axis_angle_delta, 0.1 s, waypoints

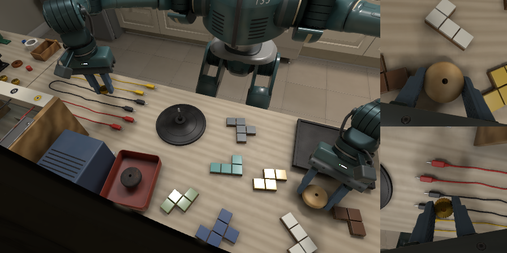R 480 -295 131, 1 1 -100, 36 -93 0, 25. L 556 304 29, 52 -17 -84, -30 -95 1, 53. Base. Camera 794 107 555, -52 -24 -82, -35 94 -5

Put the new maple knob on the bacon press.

right position: 0.0 0.0 0.0; rotation: -0.96 -0.27 -0.01 0.4; gripper: 0.0
left position: 0.0 -0.2 0.4; rotation: 0.52 0.85 -0.05 0.7; gripper: 4.2
base: 0.0 0.0 0.0
